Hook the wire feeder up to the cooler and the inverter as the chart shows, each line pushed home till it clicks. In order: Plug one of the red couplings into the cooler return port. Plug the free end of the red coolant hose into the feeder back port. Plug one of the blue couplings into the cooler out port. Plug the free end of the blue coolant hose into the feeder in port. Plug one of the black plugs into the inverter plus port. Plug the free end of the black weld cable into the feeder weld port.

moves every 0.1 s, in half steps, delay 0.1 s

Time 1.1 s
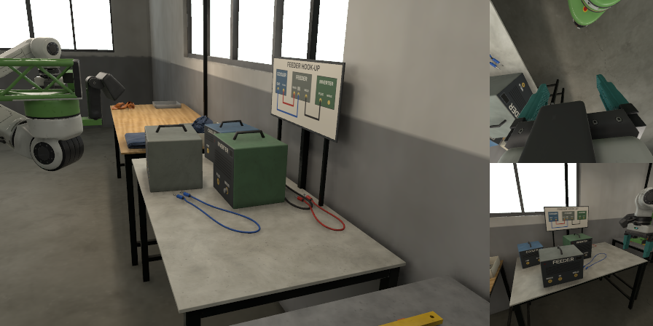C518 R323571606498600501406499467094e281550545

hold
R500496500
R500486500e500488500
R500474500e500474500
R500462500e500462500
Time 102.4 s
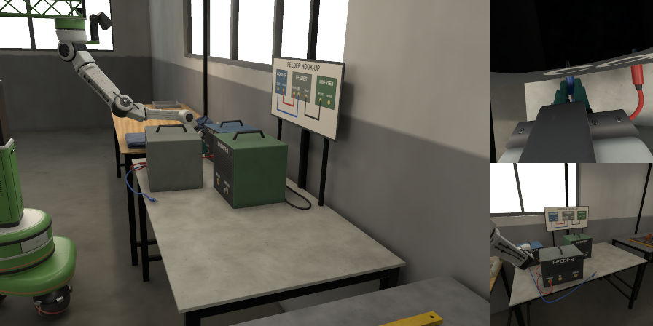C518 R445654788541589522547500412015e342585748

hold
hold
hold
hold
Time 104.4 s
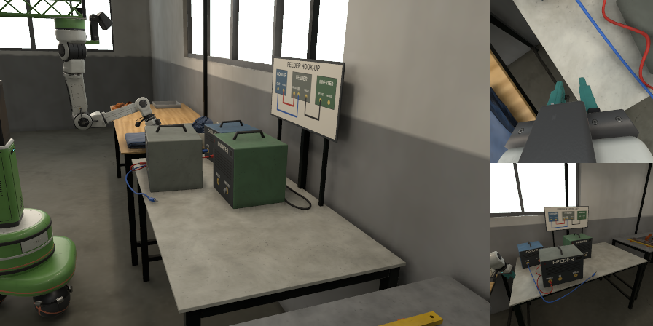C518 R378642794543590492493495400031e277610773

R391494516497526502500e397472557
R393494515497526502500e400466548
R392494513495528503500e404460539
R390494514495528503500e408456531
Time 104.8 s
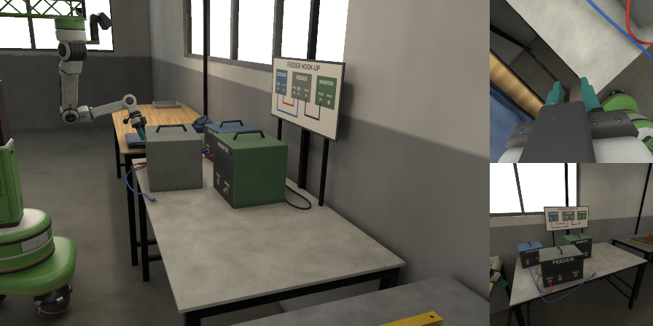C518 R355641797539590483474493404038e255604785

R395494515497524502500e414456522
R406494513498522504503e424458516
R426496510498518504500e444464510
R449498507498512501500
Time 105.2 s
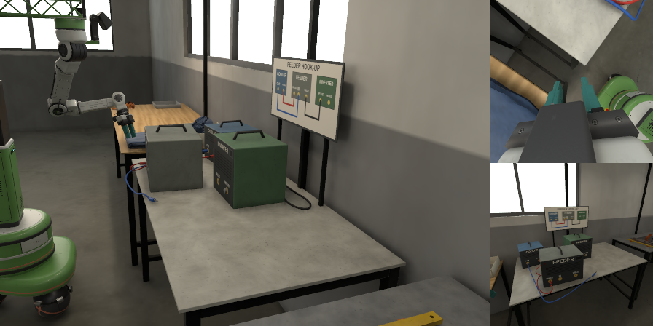C518 R334640800534591475458491410038e237595790

R472498504498506501500
hold
hold
hold
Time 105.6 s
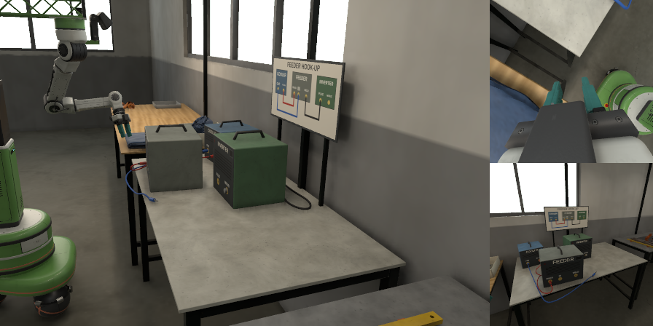C518 R329639801532591473454490412041e231591791

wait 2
B500497500
B500493500
B499489500
B499484500
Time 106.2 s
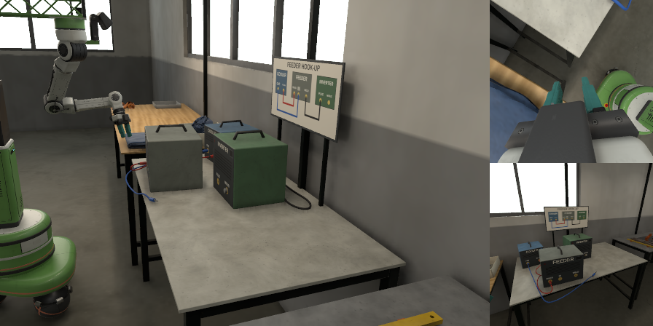C518 R329639800532591473454490412041e232591790

B499480500
B499476500
B499471500
B499467500
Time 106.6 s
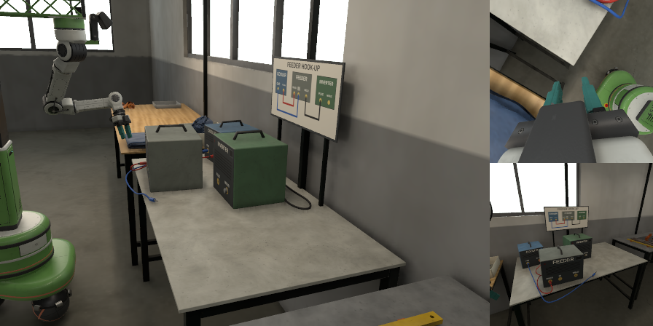C518 R332639791532591473454489412041e235591781

B499464500
B498460500
B498456500
B498453500
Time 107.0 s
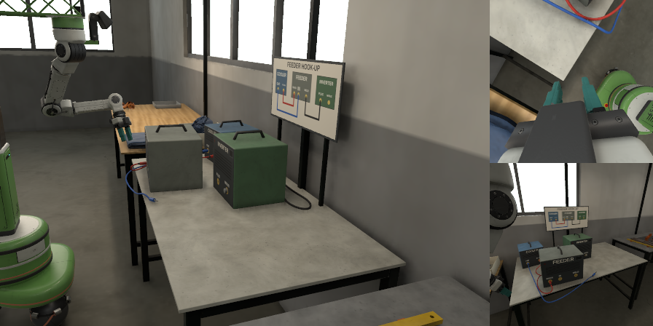C518 R337639776532591473454489412041e240591766

B498450500
B498447500
B497445500
B497443501
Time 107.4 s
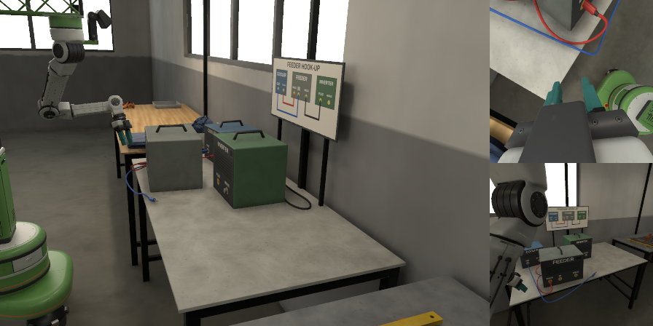C518 R344639755532591473454489412041e247591745

B498441501
B498440500
R500500500 B497438500
B497437500
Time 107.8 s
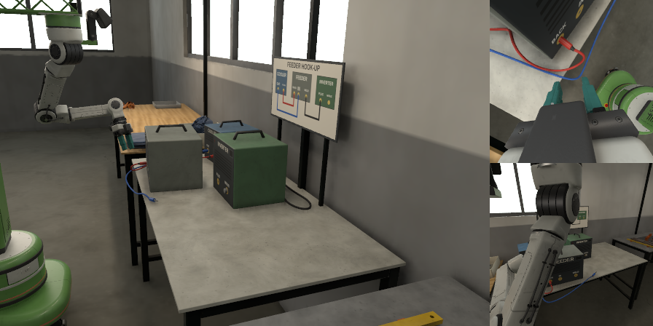C518 R352639730532591473455489412041e255591720

B498437500
B498437500
B497437500
B497437500
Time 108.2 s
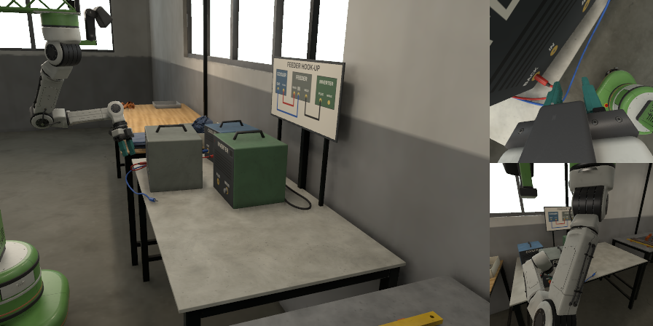C518 R361639703532591473455489412041e264591693

B497438500
B497439500
B498440501
B498442501
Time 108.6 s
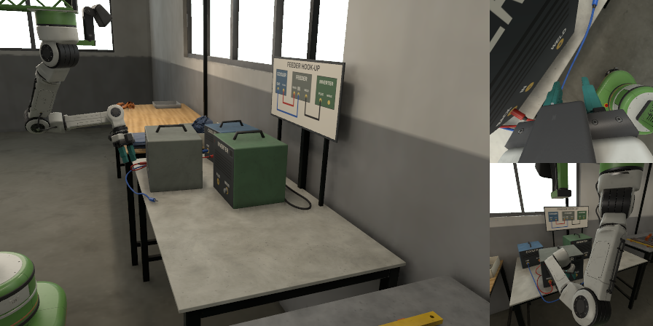C518 R370639676532591473455490412041e272591666

B497444500
B497446500
B498449500
B499452500
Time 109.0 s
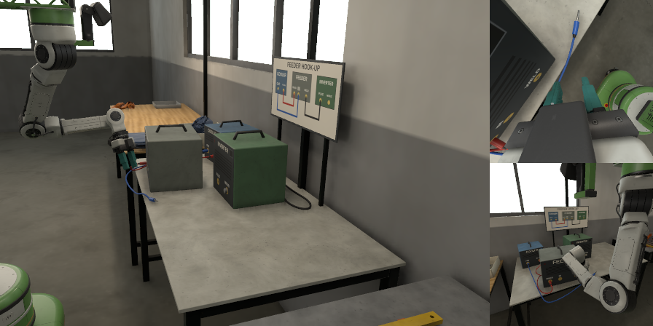C518 R378639652532591473455490411041e280591642

B498455500
B498459500
B498462500
B499466500
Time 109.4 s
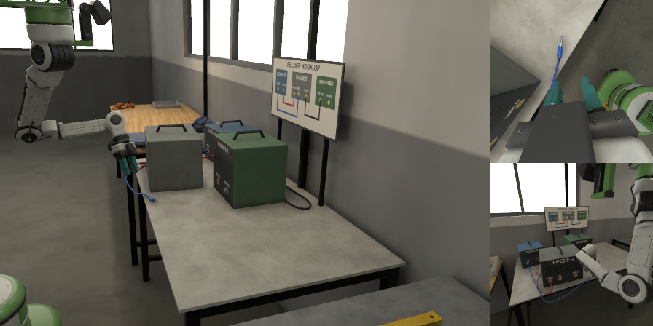C518 R384639633532591473455490411041e287591623

B499470500
B499473500
B499478500
B499483500
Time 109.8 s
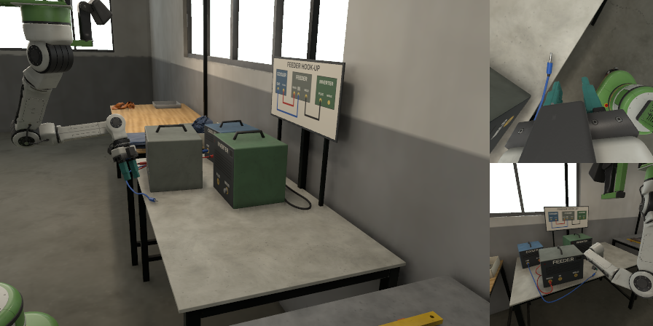C518 R389639620532591473455490411041e291591610

B500487500
B500491500
hold
hold
